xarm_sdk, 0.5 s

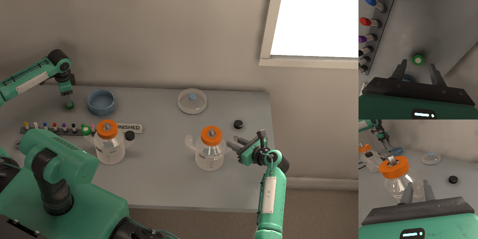R 693 -257 120, 31 88 -35, 94 -33 0, 27. L 624 455 57, -1 0 -100, 69 73 0, 58. Base. Camera -417 -600 1641, 56 29 -77, 47 -88 1
right.set_servo_cartesian([693.0, -257.4, 120.4, 180.0, -69.5, 70.9])
right.set_gripper_position(206)
left.set_servo_cartesian([624.4, 454.7, 57.0, -179.8, -0.4, 136.6])
left.set_gripper_position(447)
base.move(0.0, 0.0, 0.0)

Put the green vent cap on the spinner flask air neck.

right.set_servo_cartesian([693.0, -257.0, 120.9, 180.2, -69.6, 70.6])
right.set_gripper_position(0)
left.set_servo_cartesian([624.7, 453.7, 51.2, -180.1, -0.3, 136.5])
